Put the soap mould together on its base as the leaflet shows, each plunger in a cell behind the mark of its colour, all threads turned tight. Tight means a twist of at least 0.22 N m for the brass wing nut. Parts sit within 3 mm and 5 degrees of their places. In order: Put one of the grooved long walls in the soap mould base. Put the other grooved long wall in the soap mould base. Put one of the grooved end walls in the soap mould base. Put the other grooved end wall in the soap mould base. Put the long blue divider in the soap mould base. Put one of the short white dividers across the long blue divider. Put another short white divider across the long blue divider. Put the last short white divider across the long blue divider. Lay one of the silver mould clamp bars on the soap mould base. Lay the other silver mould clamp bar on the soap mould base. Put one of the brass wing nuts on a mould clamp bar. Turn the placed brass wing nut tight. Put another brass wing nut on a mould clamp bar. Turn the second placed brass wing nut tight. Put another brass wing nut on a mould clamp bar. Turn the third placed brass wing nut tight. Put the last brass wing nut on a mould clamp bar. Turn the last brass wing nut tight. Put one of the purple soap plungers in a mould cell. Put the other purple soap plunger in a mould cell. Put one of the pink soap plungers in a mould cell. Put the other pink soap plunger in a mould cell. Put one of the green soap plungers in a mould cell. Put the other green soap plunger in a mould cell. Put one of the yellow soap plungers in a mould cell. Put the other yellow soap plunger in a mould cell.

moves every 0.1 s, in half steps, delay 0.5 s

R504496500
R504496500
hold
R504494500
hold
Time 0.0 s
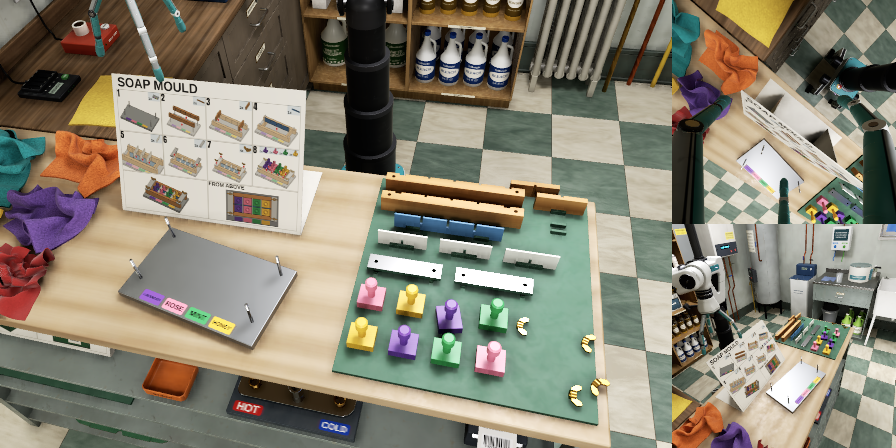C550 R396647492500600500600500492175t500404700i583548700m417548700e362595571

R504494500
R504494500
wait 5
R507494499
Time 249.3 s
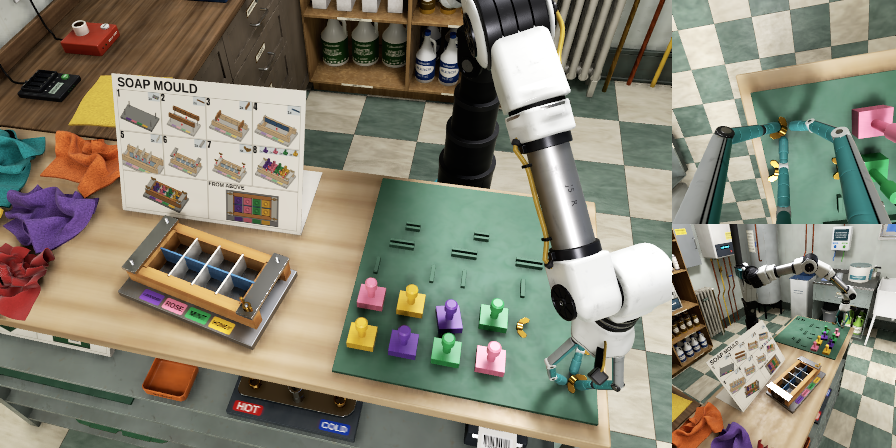C550 R580722348500600500441500580018t500486700i514508701m486508700e547596414

R486484522
R489480519
R495476511
R501472503
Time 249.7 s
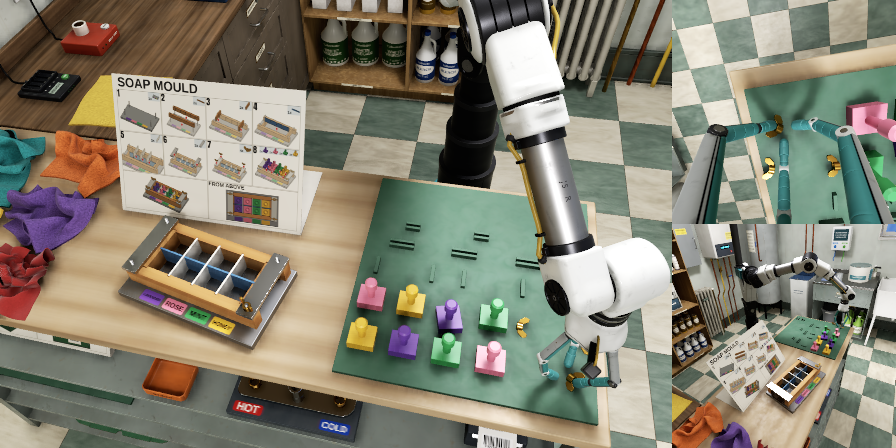C550 R578722350500600500441500580026t500480699i517510700m484510699e545594415

R507476494
R511484490
R510490491
hold
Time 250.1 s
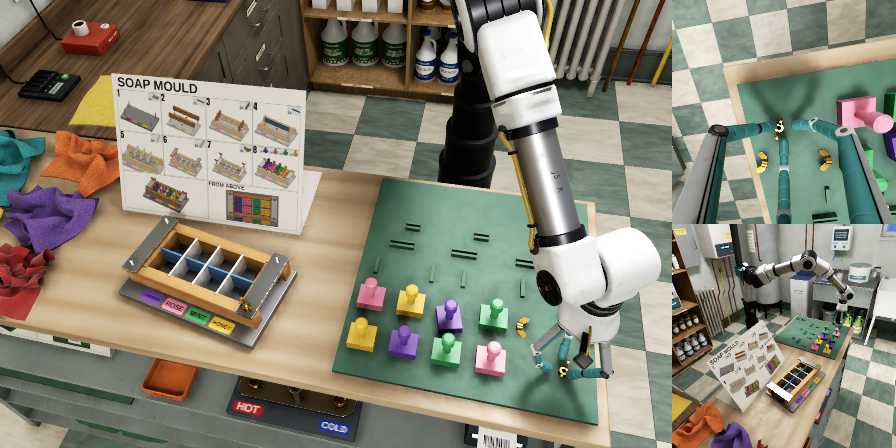C550 R576720353500600500441500580025t500482699i517510700m484510699e542590416

hold
hold
R501498503500490500500
R501498503500478500500
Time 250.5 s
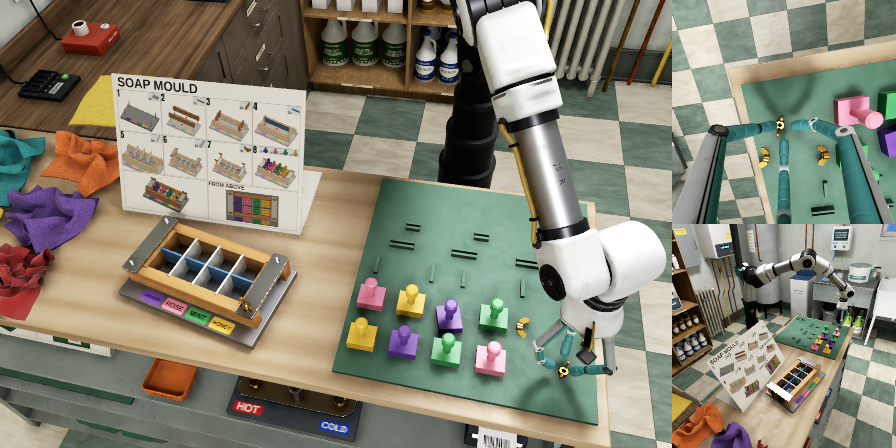C550 R577717352500600500441500580025t500482699i517510700m484510699e542589416

R501502503500464500500
R501504503500456500500
R500512504500462500500
R501518503498474499500
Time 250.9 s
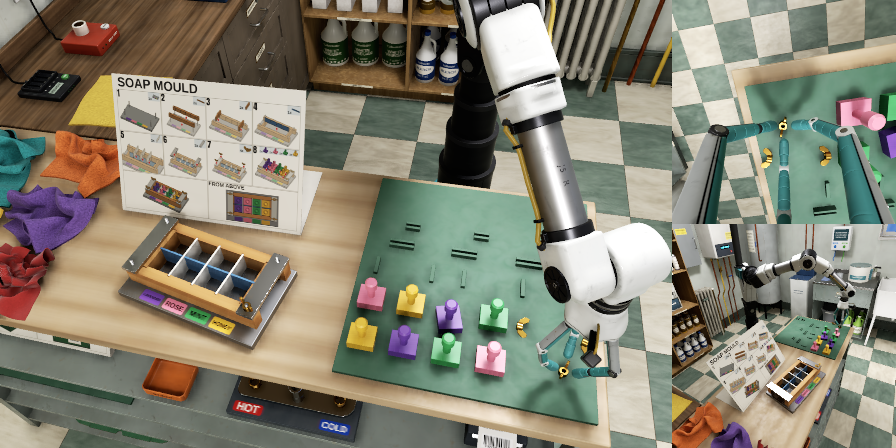C550 R578717351500600500440500580025t500482699i517510700m484510699e543589416

R500522504498486499500
R501522503
R500516504
R501512503
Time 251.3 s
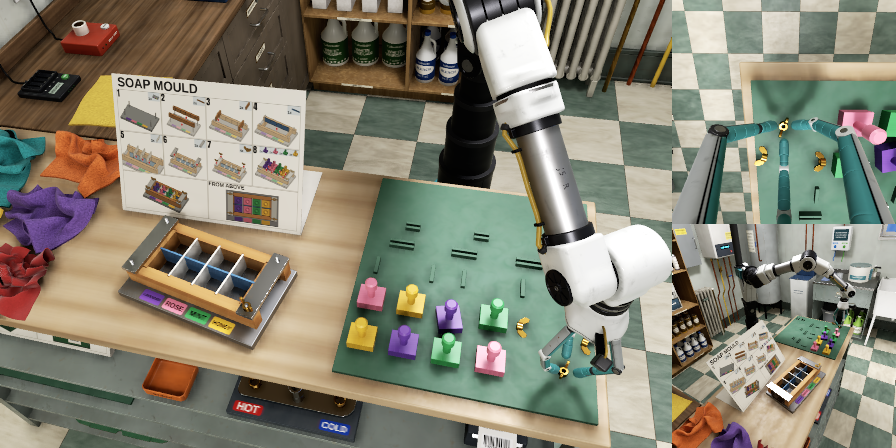C550 R578718351500600500427500568025t500482699i517510700m484510699e542591416

hold
hold
hold
hold
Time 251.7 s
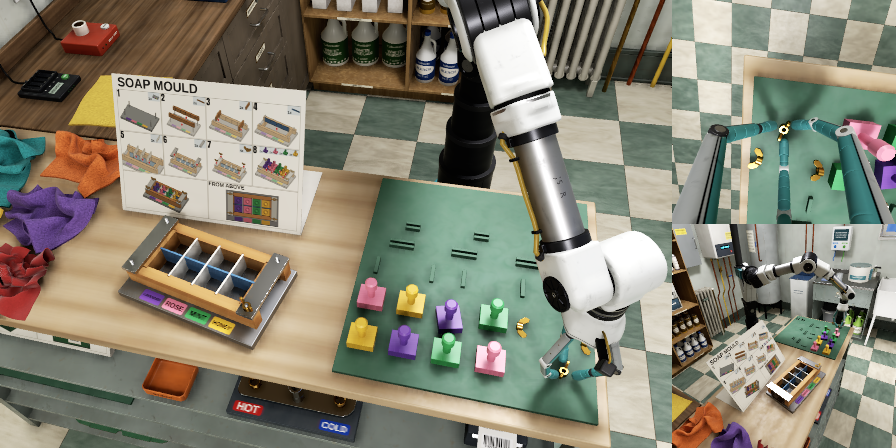C550 R578721351500600500421500561025t500482699i517510700m484510699e542593415

hold
hold
R498496504
hold
hold
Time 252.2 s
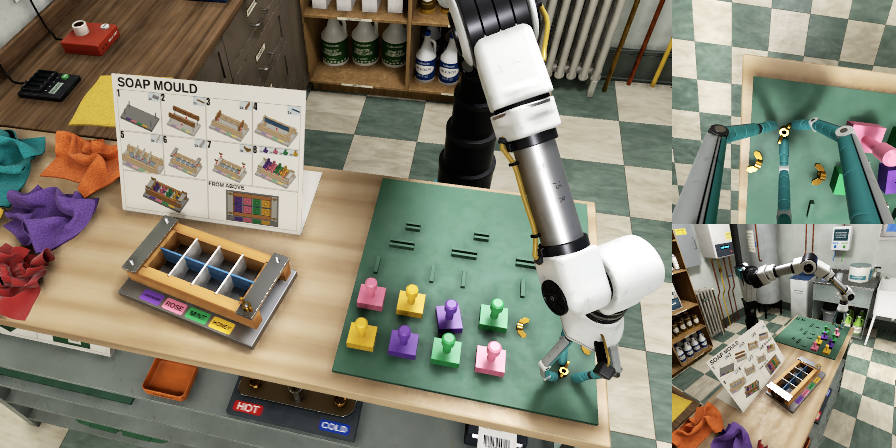C550 R578723351500600500421500561025t500482699i517510700m484510699e542594414

Rt500507500i493496500m506496500
hold
Rt500505500i493496500m507496500
Rt500504500i494496499m506496500
Rt500506500i492494499m507496500
Rt500508499i492493498m508495499
Rt500509498i491492497m510493497
Rt500510497i490492496m511492496
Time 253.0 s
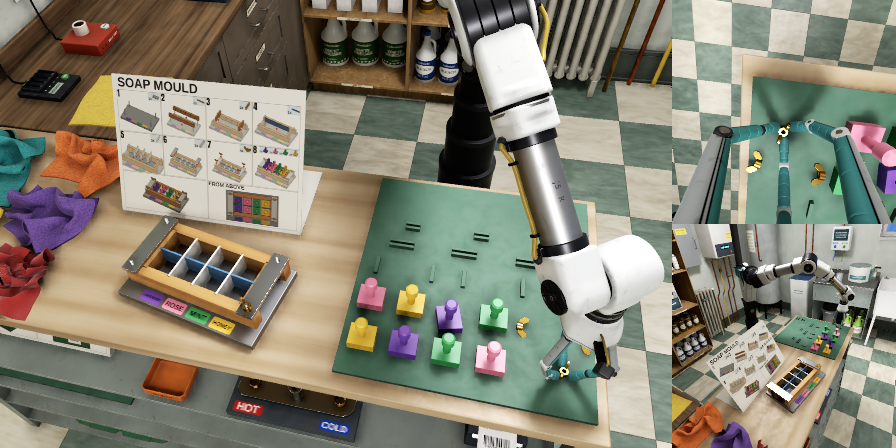C550 R578723351500600500421500561014t500487699i511507700m488507700e542594414

Rt500511496i491493496m510491496
hold
hold
R498494504
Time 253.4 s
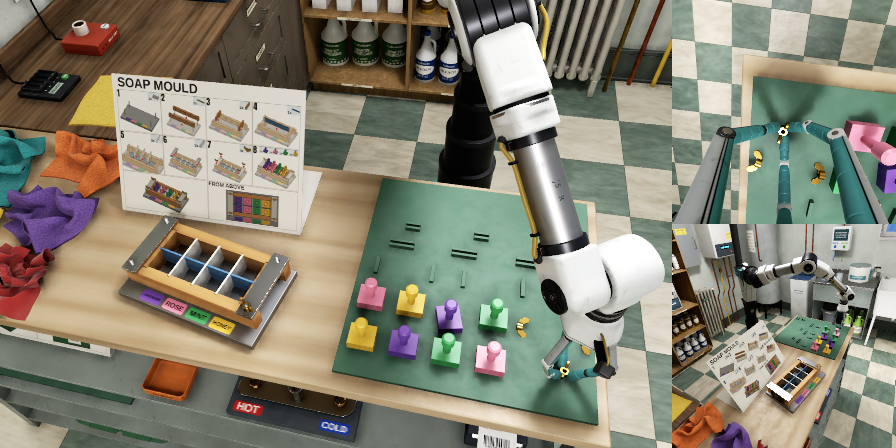C550 R578722351500600500421500561011t500487701i509505701m490507701e542594414

R498484504
R498468504
R500450504
R500432504
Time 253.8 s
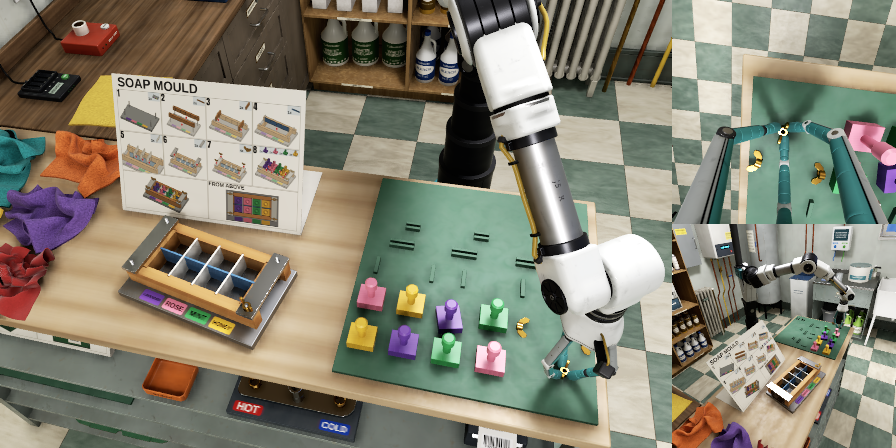C550 R578723351500600500421500561010t500488700i509505701m490507701e542594414

R500420504
R500412504
R496410505
R484414511502496501500
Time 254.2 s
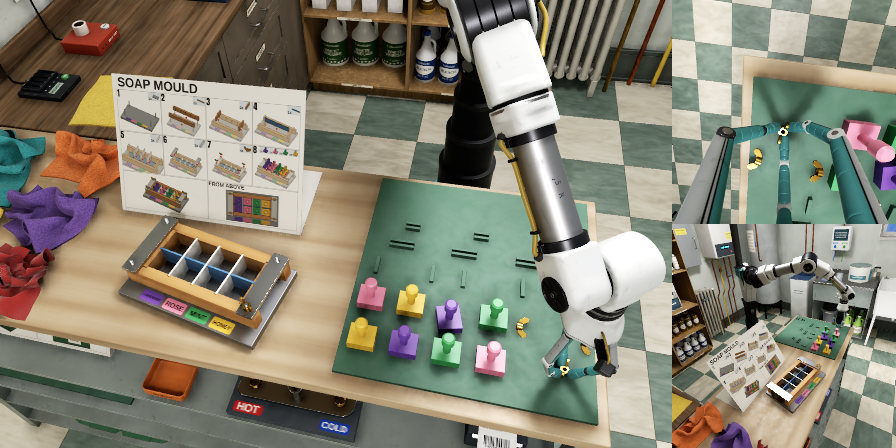C550 R578720351500600500421500561010t500488700i509505701m490507701e541593415

R465424520502494501500
R438442532501490503500
R411458544500486500500
R385474555500482500500
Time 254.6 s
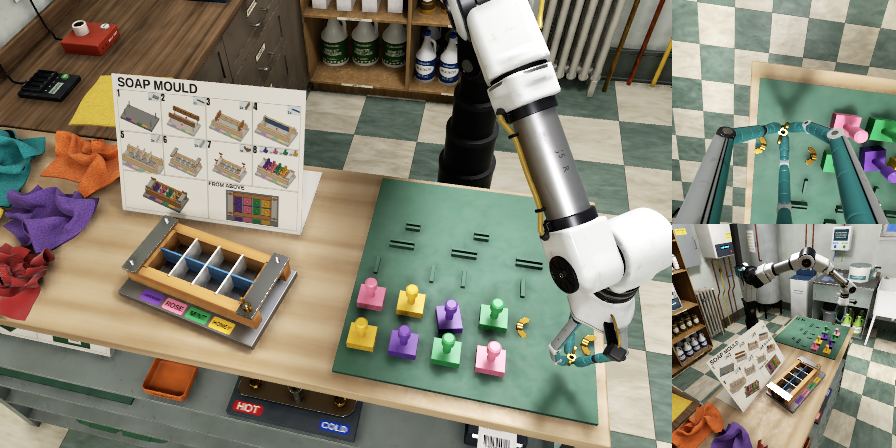C550 R578708351501600500421501561010t500488700i509505701m490507701e539586417

R367486564500478500500e382480545
R356494570502476501500e379486552
R354498574502476501500
R353498573502476501500
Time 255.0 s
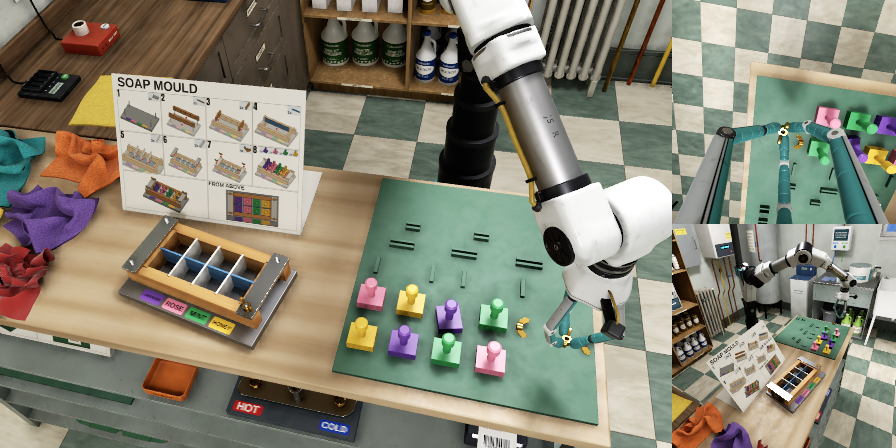C550 R572697354500600500419500558010t500488700i509505701m490507701e533579421

R353500573501476503500
R353500573501476503500e399496572
R352500575501474503500e411494575
R353498573502474501500e418494578
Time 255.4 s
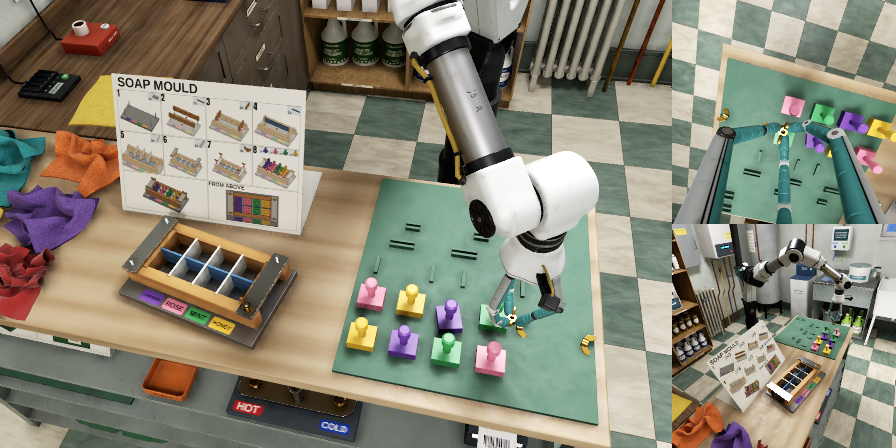C550 R551695363501600499413501549010t500488700i509505701m490507701e515573429

R350498574502476501500
R351498572502476501500
R351498572501476503500
R351498572501476503500
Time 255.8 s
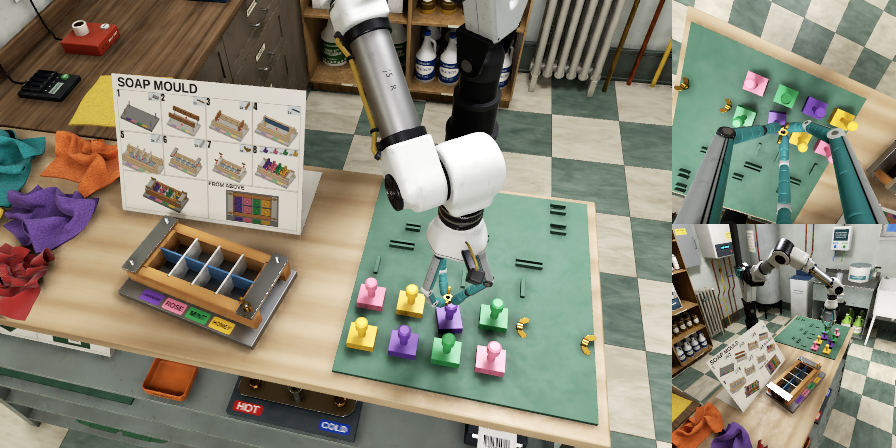C550 R527695374501600499407501537010t500488700i509505701m490507701e496572441

R351498572502476501500
R350498574502476501500
R353500573502476501500
R361504568500478500500
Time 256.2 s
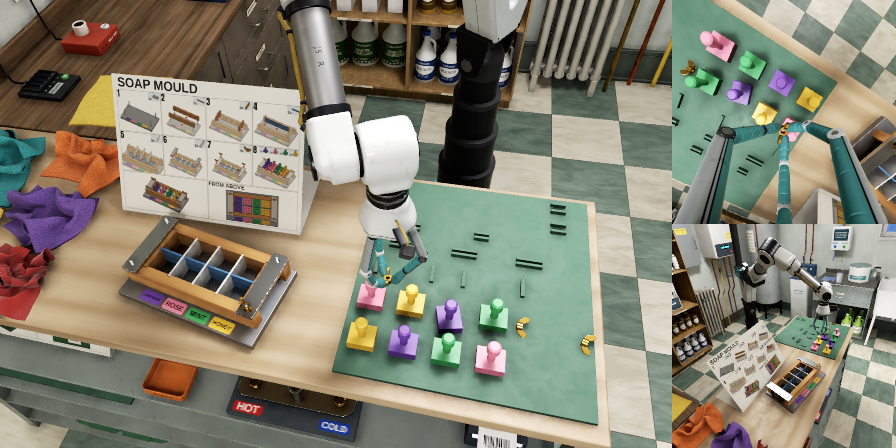C550 R503695385501600500403501523010t500488700i509505701m490507701e484569455

R375512561500480500500
R400518548499484502500
R427524538501486503500
R455526524
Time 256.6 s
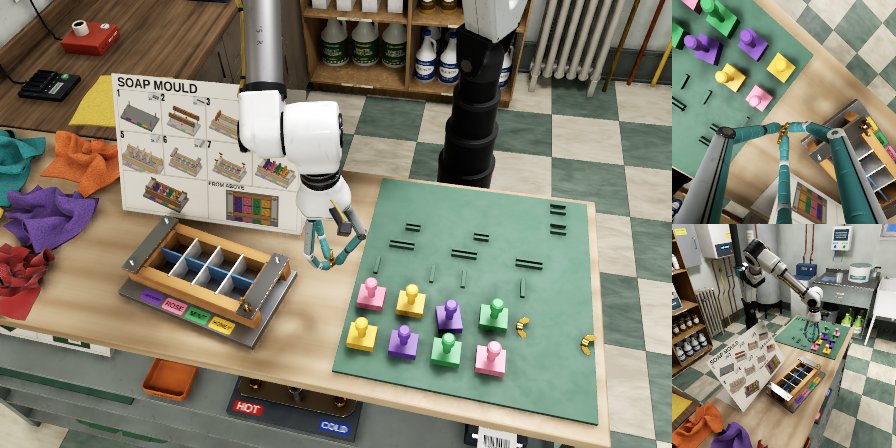C550 R479695396500600500401500510010t500488700i509505701m490507701e474569469

R477524514
R491520505
R499514502
R502508501
